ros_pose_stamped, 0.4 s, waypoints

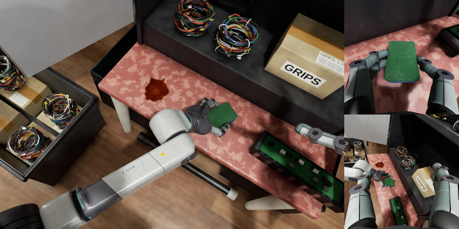R 678 -150 880, 52 75 -41, 85 -40 35, 126, tips 0 -75 146, 12 74 147, -12 74 147. L 758 -2 500, 73 -42 -54, -50 -86 0, 60, tips 0 40 146, 12 -37 147, -12 -38 147. Camera 388 12 1174, 39 16 -91, 52 -85 8
right_pose: {position: {x: 0.6785, y: -0.1496, z: 0.8797}, orientation: {x: -0.654, y: -0.528, z: -0.520, w: 0.151}}
right_gripper: {position: 0.1261}
right_thumb: {thumb_x: 0.0000, thumb_y: -0.0749, thumb_z: 0.1456}
right_index: {index_x: 0.0115, index_y: 0.0736, index_z: 0.1467}
right_middle: {middle_x: -0.0115, middle_y: 0.0736, middle_z: 0.1467}
left_pose: {position: {x: 0.7577, y: -0.0015, z: 0.5002}, orientation: {x: 0.848, y: -0.229, z: 0.462, w: 0.125}}
left_gripper: {position: 0.0600}
left_thumb: {thumb_x: 0.0000, thumb_y: 0.0398, thumb_z: 0.1458}
left_index: {index_x: 0.0115, index_y: -0.0369, index_z: 0.1471}
left_middle: {middle_x: -0.0115, middle_y: -0.0377, middle_z: 0.1471}

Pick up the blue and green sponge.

right_pose: {position: {x: 0.6785, y: -0.1497, z: 0.8797}, orientation: {x: -0.654, y: -0.528, z: -0.520, w: 0.150}}
left_pose: {position: {x: 0.7577, y: -0.0015, z: 0.5000}, orientation: {x: 0.848, y: -0.229, z: 0.462, w: 0.125}}
left_gripper: {position: 0.0468}
left_thumb: {thumb_x: 0.0000, thumb_y: 0.0307, thumb_z: 0.1449}
left_index: {index_x: 0.0115, index_y: -0.0288, index_z: 0.1461}
left_middle: {middle_x: -0.0115, middle_y: -0.0300, middle_z: 0.1462}
